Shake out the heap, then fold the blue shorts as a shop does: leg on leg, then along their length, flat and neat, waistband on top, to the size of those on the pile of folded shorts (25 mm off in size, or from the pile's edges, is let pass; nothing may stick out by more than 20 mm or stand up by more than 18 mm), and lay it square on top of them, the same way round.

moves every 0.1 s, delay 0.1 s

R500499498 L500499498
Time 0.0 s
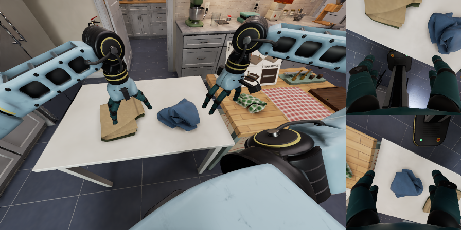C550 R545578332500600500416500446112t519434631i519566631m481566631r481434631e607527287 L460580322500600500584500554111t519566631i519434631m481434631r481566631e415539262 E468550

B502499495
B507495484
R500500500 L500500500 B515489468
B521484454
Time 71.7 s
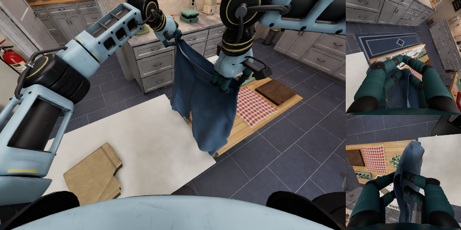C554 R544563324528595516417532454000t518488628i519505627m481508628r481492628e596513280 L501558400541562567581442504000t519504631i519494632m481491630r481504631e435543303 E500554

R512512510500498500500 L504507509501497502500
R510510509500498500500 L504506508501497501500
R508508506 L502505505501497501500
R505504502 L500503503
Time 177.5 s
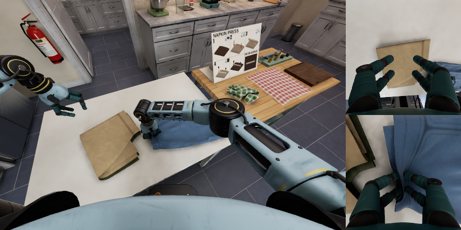C554 R470649323500600500590500543005t519488629i519509628m481510628r481489629e539572299 L390603332514598510580482557038t519527631i519473631m481473631r481527631e374552250 E500554

R501502499i500505503r500498502
Rt500498501m500503502
Rt500498501i500506502m500504502r500498501
R502501499t500496501i500508503m500507503r500495501
Rt500495501i500510503m500508503r500494501
Rt500495501m500509503r500494501
Ri500510503m500509503
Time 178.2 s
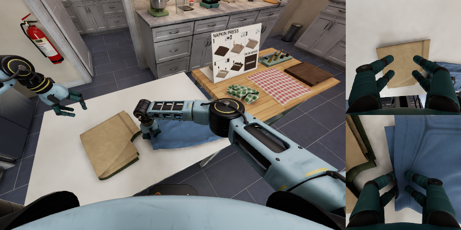C554 R470649323500600500590500543013t519483631i519512629m481512629r481484631e539571299 L390603332515598510580482557038t519527631i519473631m481473631r481527631e374552250 E500554

Rt500503500i500504502m500504502r500502500
Rt500506498i500496499m500495499r500509497
R502502500t500512495i500486495m500485494r500518493
Rt500515493i500480490m500479490r500523489
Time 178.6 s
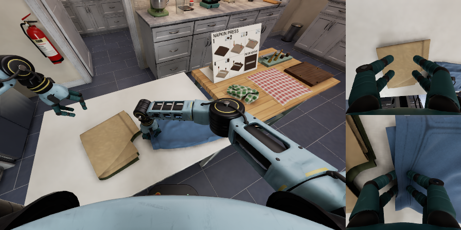C554 R470649323501600500590500543010t519486630i519512629m481512629r481486630e539571299 L390603332514598510580482557038t519527631i519473631m481473631r481527631e374552250 E500554

Rt500513494i500481491m500481490r500520490
Rt500517492i500474484m500473483r500529483
Rt500518491i500473483m500471482r500530481
Ri500473482m500471481
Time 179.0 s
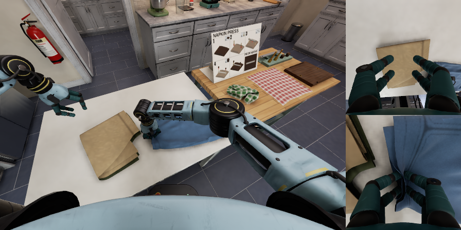C554 R470649323500600500590500543000t519491628i519507627m481508628r481490629e539571299 L390603332514598510580482557038t519527631i519473631m481473631r481527631e374552250 E500554

Rt500518490r500530480
R501502499i500472482
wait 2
R500495499
R500490498
R499482498
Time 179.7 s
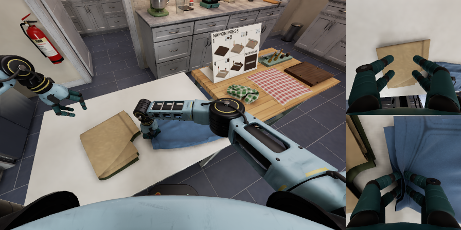C554 R470647323500600500590500543000t519491628i519506627m481508628r481491629e539571299 L390603332514598510580482557038t519527631i519473631m481473631r481527631e374552250 E500554

R499476498501499501500
R500471498
R501470498
R501470498
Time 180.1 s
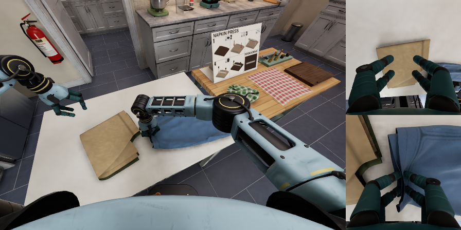C554 R469639322499600501590500543000t519491628i519506627m481508628r481491629e541567301 L390603332515598510580482557038t519527631i519473631m481473631r481527631e374552250 E500554

R501471499
R501471499
R501471499
R501474499
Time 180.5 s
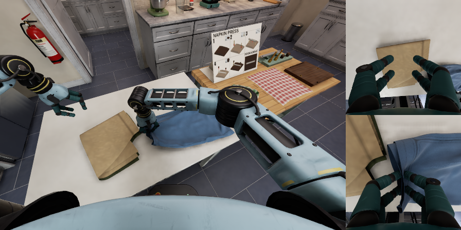C554 R469629322500600501590500544000t519491628i519506628m481508628r481491629e543562302 L390603332515598510580482557038t519527631i519473631m481473631r481527631e374552250 E500554

R501479499
R501487499
R501494499
hold
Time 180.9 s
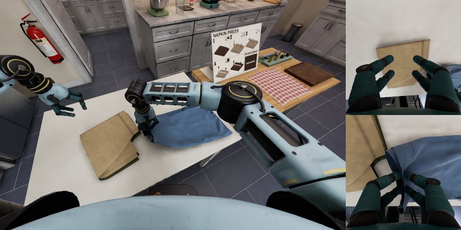C554 R469623322500600501590500544000t519491628i519506628m481508628r481491629e543559303 L390603332515598510580482557038t519527631i519473631m481473631r481527631e374552250 E500554

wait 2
R501494499
R501487499
R502479500499500500500
R503474500t500519490
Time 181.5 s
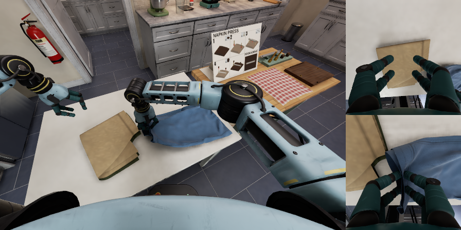C554 R469621322500600501590500543000t519491628i519506628m481508628r481491629e544558303 L390603332514598510580482557038t519527631i519473631m481473631r481527631e374552249 E500554

R503471500
R504471500r500531480
R505471501
R506471501m500470480
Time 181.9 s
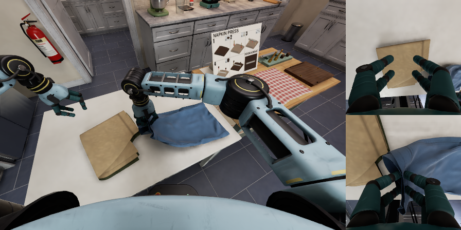C554 R470611323500600500590500544000t519491628i519506628m481508628r481491629e545553304 L390603332515598510580482557038t519527631i519473631m481473631r481527631e374552249 E500554

R506470502500501500500
R507471502
R509471503
R510472503i500472481
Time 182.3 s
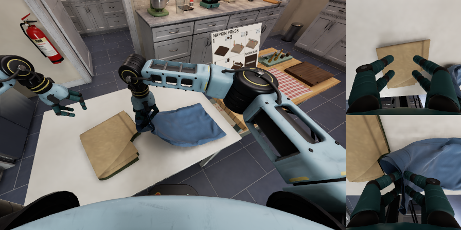C554 R472601324499600500590500543000t519491628i519506628m481508628r481491629e547548304 L390603332515598510580482557038t519527631i519473631m481473631r481527631e374552249 E500554

R509475503
R508481502
R505488500
hold
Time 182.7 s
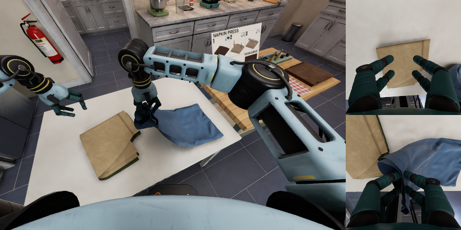C554 R475593325499600500590501543000t519490628i519506628m481508628r481491629e549545304 L390603332515598510580482557038t519527631i519473631m481473631r481527631e374552249 E500554

R502498499
hold
hold
Rr500531479
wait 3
R496499496
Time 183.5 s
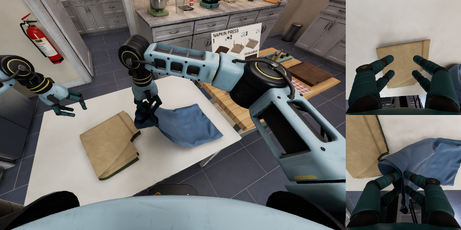C554 R475593325500600500590500543000t519491628i519506628m481508628r481491629e549545304 L390603332514598510580482557038t519527631i519473631m481473631r481527631e374552249 E500554

R490499494
R482499490
R477499488
R474498487
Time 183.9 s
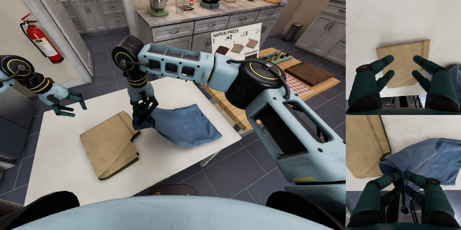C554 R470593323500600500590500543000t519491628i519506628m481508628r481491629e543545303 L390603332514598510580482557038t519527631i519473631m481473631r481527631e374552249 E500554

R473498487
R472498487
R473498487
R477498488501499500500
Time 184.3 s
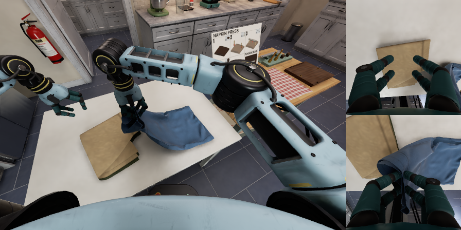C554 R460593319500600499590500543000t519491628i519506628m481508628r481491629e534544300 L390603332514598510580482557038t519527631i519473631m481473631r481527631e374552249 E500554

R482498490
R490499493
R496499496
hold
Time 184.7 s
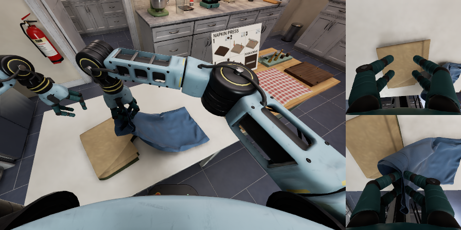C554 R455592317501600500590499543000t519491628i519506628m481508628r481491629e529544298 L391603332514598510580482557038t519527631i519473631m481473631r481527631e374552250 E500554

hold
hold
hold
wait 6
B503494500
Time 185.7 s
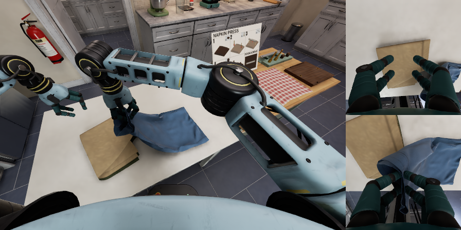C554 R455592316500600500590500543000t519491628i519506628m481508628r481491629e529544298 L390603332514598510580482557038t519527631i519473631m481473631r481527631e374552250 E500554

B508482500
B515468500
B520457499
B523451499
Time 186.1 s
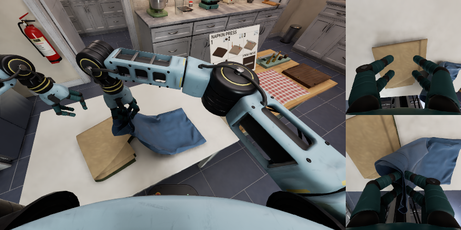C554 R456592317501600501590499544000t519491628i519506628m481508628r481491629e535544301 L392603332515598511580482557038t519527631i519473631m481473631r481527631e379552253 E500554

B523450500
B521455500
B516466500
B509480500
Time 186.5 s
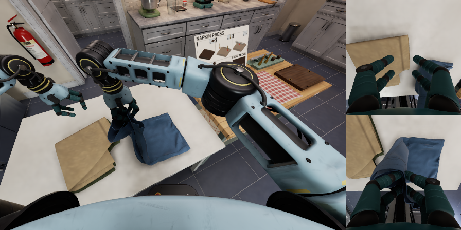C554 R454592316500600500590500543000t519491628i519506628m481508628r481491629e528544298 L390602331514598510580483557038t519527631i519473631m481473631r481527631e374552249 E500554

hold
hold
hold
hold
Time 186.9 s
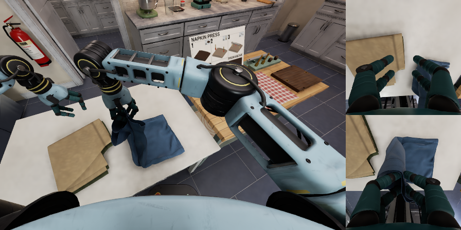C554 R454592316500600500590499544000t519491628i519506628m481508628r481491629e529544298 L390603331515598511580482557038t519527631i519473631m481473631r481527631e374552249 E500554

hold
hold
hold
hold
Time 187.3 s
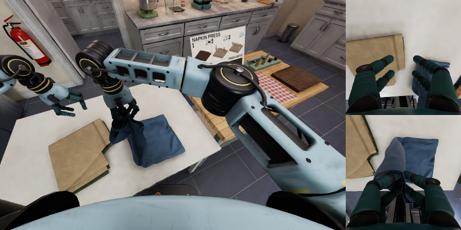C554 R455592317500600500590500543000t519491628i519506628m481508628r481491629e529544298 L390603332514598510580482557038t519527631i519473631m481473631r481527631e374552249 E500554

hold
hold
hold
hold
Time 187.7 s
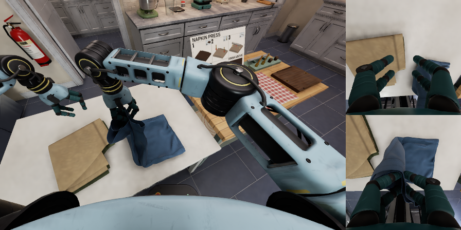C554 R455592317500600500590500543000t519491628i519506628m481508628r481491629e529544298 L391603332515598510580482557038t519527631i519473631m481473631r481527631e374552250 E500554

hold
hold
hold
hold
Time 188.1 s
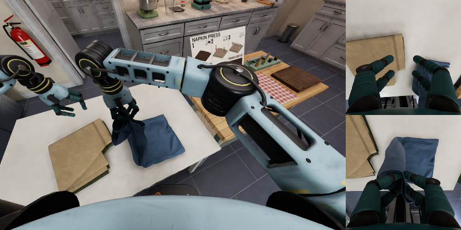C554 R455592316500600500590500543000t519491628i519506628m481508628r481491629e529544298 L390603332515598510580482557038t519527631i519473631m481473631r481527631e374552250 E500554

hold
hold
hold
hold
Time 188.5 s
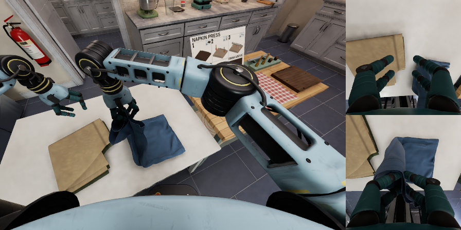C554 R455592316500600500590500543000t519491628i519506628m481508628r481491629e529544298 L390603332514598510580482557038t519527631i519473631m481473631r481527631e374552250 E500554

hold
hold
hold
hold
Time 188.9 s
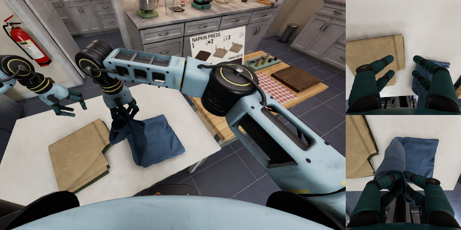C554 R455592316500600500590500543000t519491628i519506628m481508628r481491629e529544298 L390603332514598510580482557038t519527631i519473631m481473631r481527631e374552250 E500554

hold
hold
hold
hold
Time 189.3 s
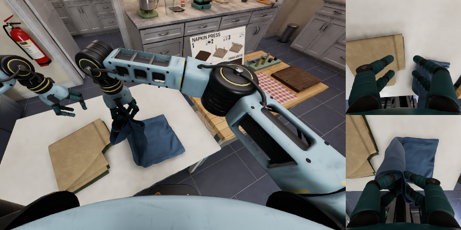C554 R455592316500600500590500543000t519491628i519506628m481508628r481491629e529544298 L390603332515598510580482557038t519527631i519473631m481473631r481527631e374552250 E500554

hold
R507496502499500502500
R513493505498500505500
R521491510496500508500
R527491513495499510500
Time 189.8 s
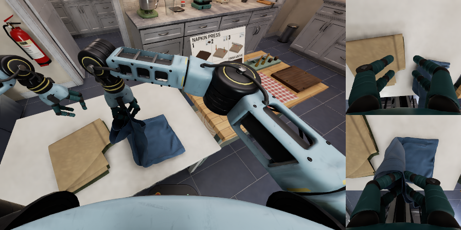C554 R457591318497600499590503544000t519491628i519506628m481508628r481491629e535544300 L391603332515598510580482557038t519527631i519473631m481473631r481527631e375552250 E500554

R530493515494499511500
R530496515494499511500
R529500515494499511500
R529505515494499511500
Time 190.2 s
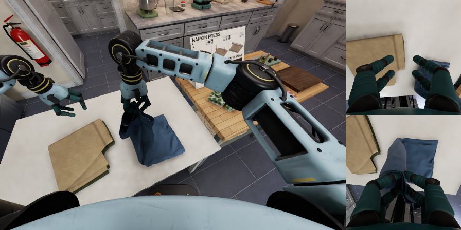C554 R466589323484598492588518544000t519490628i519506628m481507628r481490629e549548304 L390603332515598510580482557038t519527631i519473631m481473631r481527631e374552249 E500554

R528509514494499511500
R528513514494499511500
R528514514494500511500
R527516514494500511500
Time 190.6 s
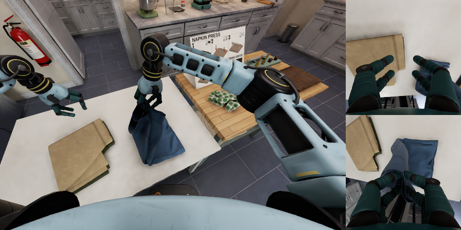C554 R475593328471594485584533543000t519490629i519506628m481507628r481490629e562554305 L390603332515598510580482557038t519527631i519473631m481473631r481527631e374552249 E500554

R527517513494499511500
R526517513495498511500
R525517512494498511500t500520489
R524519512494499511500
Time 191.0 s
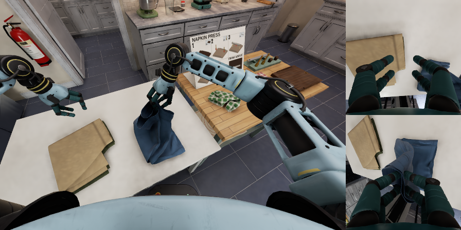C554 R484599333459588478578547541000t519490629i519506628m481507628r481490629e571562303 L390603332515598510580482557038t519527631i519473631m481473631r481527631e374552249 E500554

R524521512494499511500
R523522512495499511500
R520519510495499510500
R515515507496499508500
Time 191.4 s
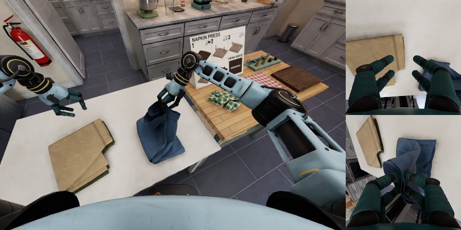C554 R491606338448580471571559539000t519490629i519506628m481507628r481490630e576568301 L390603332515598510580482557038t519527631i519473631m481473631r481527631e374552249 E500554

R510509503
R505504501
hold
hold
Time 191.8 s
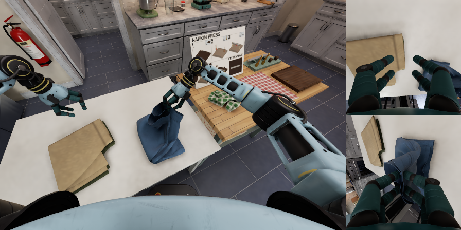C554 R494609339444577469567564537000t519490629i519506627m481506628r481490630e576570300 L390603332515598510580482557038t519527631i519473631m481473631r481527631e374552249 E500554

hold
hold
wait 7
R503500499499500502500
R506502500498499504500
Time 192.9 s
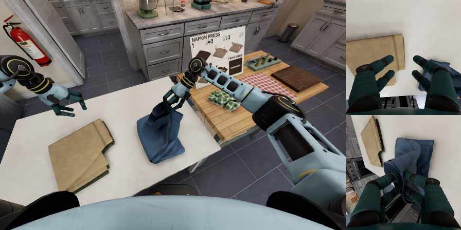C554 R494609340444577469567564537000t519490629i519506627m481506628r481490630e577570300 L390603332514598510580482557038t519527631i519473631m481473631r481527631e374552249 E500554

R510506502497499507500
R512509503496499509500
R513512503495499509500
R512514503494499510500r500533478
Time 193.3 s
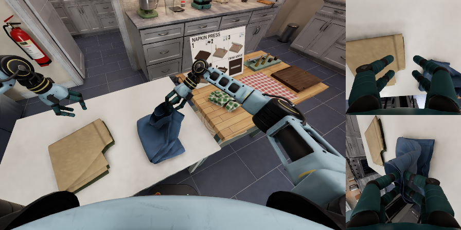C554 R497611341439571465561571535000t519490629i519506627m481506628r481490630e577574298 L390603332515598510580482557038t519527631i519473631m481473631r481527631e374552249 E500554

R512516503495499510500
R512518503495499509500
R513519503495500508500
R513521504496500508500
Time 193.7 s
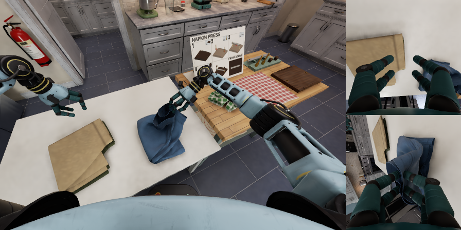C554 R501617342432561460552579531000t519490629i519505627m481506628r481489630e576578297 L390603332514598510580482557038t519527631i519473631m481473631r481527631e374552249 E500554

R512524504496500507500
R511526504497500506500
R510525503497500505500
R508521502498500504500
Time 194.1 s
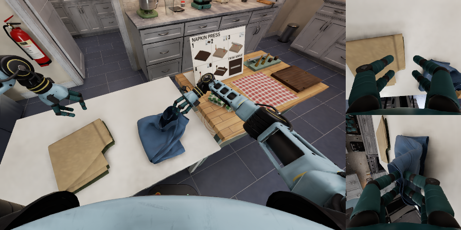C554 R504625344427552457545585527000t519490629i519505627m481506628r481489630e570580297 L390603332514598510580482557038t519527631i519473631m481473631r481527631e374552249 E500554

R506513500
hold
hold
hold
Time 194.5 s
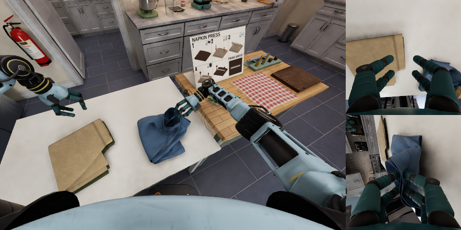C554 R506630344425550456543587525000t519490629i519505627m481506628r481489630e567581298 L390603332514598510580482557038t519527631i519473631m481473631r481527631e374552249 E500554

hold
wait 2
R502502500501500499500
R503506501
R504511503501500497500
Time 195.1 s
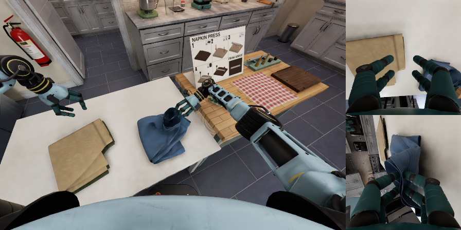C554 R506631345426551456543586526000t519490629i519505627m481506628r481489630e566580298 L390603332514598510580482557038t519527631i519473631m481473631r481527631e374552249 E500554

R504514505502500496500
R504514504502500496500e455484505
R503509502502500497500e462486503
Re478491501
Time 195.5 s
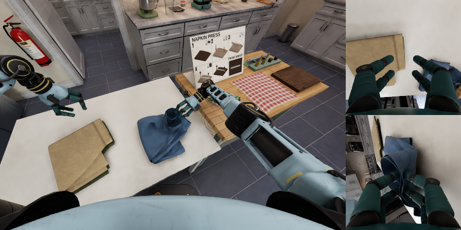C554 R508636347428554457547584527000t519490629i519505627m481506628r481489630e553576300 L390603332514598510580482557038t519527631i519473631m481473631r481527631e374552249 E500554

R501500497501500499500e492497500
Re498500500
hold
hold
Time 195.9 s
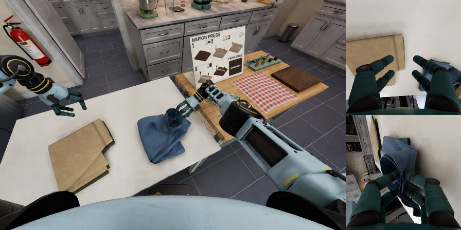C554 R508636347428555458548583528000t519490629i519505627m481506628r481489630e551576300 L390603332514598510580482557038t519527631i519473631m481473631r481527631e374552249 E500554

hold
hold
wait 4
Re496498501 L501500499
Re489497502 L501502499
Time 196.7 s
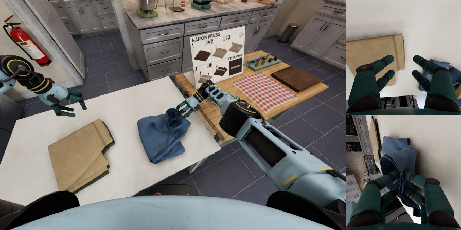C554 R508636347428555458548583528000t519490629i519505627m481506628r481489630e551576300 L390603332514598510580482557038t519527631i519473631m481473631r481527631e374552249 E500554

R501499498e490499501 L501505499
Re493502502 L501506499
hold
hold
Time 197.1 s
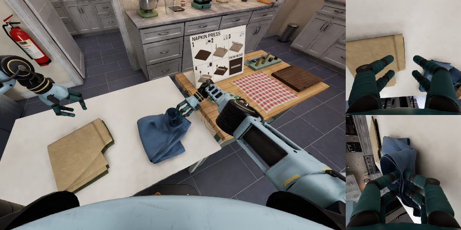C554 R508635347428555458547583528000t519490629i519505627m481506628r481489630e548574300 L390603332515598510580482557038t519527631i519473631m481473631r481527631e374552249 E500554

hold
hold
R501501497e502504501 L501501498
R501506498e503508500 L500506499e500508502
